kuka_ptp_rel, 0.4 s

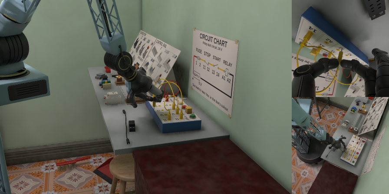R joints 65 35 26 137 -45 -24 -109, 567 -270 106, 67 6 -74, -26 95 -16, 3, tips 0 -16 159, 30 95 176, 0 10 160, -30 94 176. Torso joints 567. Camera -226 -1225 565, 58 74 -34, 79 -62 0

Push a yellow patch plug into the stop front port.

PTP_REL {A1 -0.62, A2 2.97, A3 0.29, A4 -3.33, A5 -2.93, A6 -1.51, A7 -0.85}
GRIP(0.0)
